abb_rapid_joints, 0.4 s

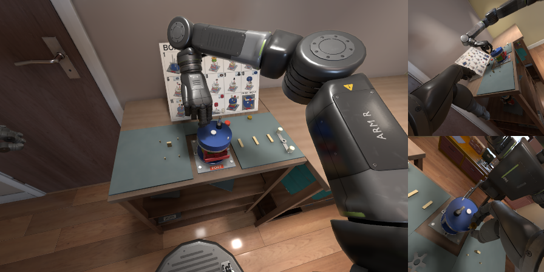R joints 117 14 -105 63 136 -115 -133, 488 -96 145, 0 0 -100, -100 -9 0, 13, tips 15 33 125, 24 62 125, 7 60 125, -10 41 59, -21 40 53. L joints 88 100 -71 109 154 -62 -68, 389 345 186, 21 -45 -87, -37 78 -50, 96, tips 15 12 123, 21 -106 124, 4 -106 125, -13 -107 122, -28 -104 102. Torso joints 182. Base. Head -13 40. Camera 157 -17 460, 63 -17 -76, -22 -97 4
T_ROB_R: MoveAbsJ [116.7,13.5,-105.4,62.6,136.1,-115.0,-133.4], vmax, fine, tool0;
T_ROB_R: g_MoveTo 12.9;
T_ROB_R: Set_thumb [15.1,33.0,124.6];
T_ROB_R: Set_index [23.7,61.6,125.4];
T_ROB_R: Set_middle [6.8,60.1,125.0];
T_ROB_R: Set_ring [-9.6,41.0,59.0];
T_ROB_R: Set_little [-21.3,40.4,53.4];
T_ROB_L: MoveAbsJ [88.3,99.8,-71.1,108.6,153.7,-61.9,-68.2], vmax, fine, tool0;
T_ROB_L: g_MoveTo 96.0;
T_ROB_L: Set_thumb [15.1,12.0,123.1];
T_ROB_L: Set_index [21.1,-105.7,124.2];
T_ROB_L: Set_middle [4.0,-106.2,125.3];
T_ROB_L: Set_ring [-12.5,-106.9,121.6];
T_ROB_L: Set_little [-28.1,-104.4,102.2];
Set_torso [181.8];
Set_base [0.0,0.0,0.0];
Set_head [-13.0,40.0];

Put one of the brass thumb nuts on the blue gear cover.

T_ROB_R: MoveAbsJ [116.2,13.7,-105.4,63.0,135.7,-114.5,-133.3], vmax, fine, tool0;
T_ROB_R: g_MoveTo 0.0;
T_ROB_R: Set_thumb [15.9,39.0,122.4];
T_ROB_R: Set_index [23.0,57.6,124.3];
T_ROB_R: Set_middle [6.6,57.4,124.0];
T_ROB_R: Set_ring [-9.7,41.2,58.9];
T_ROB_R: Set_little [-21.1,40.4,53.3];
Set_base [-0.1,0.0,0.0];
Set_head [-13.2,39.9];
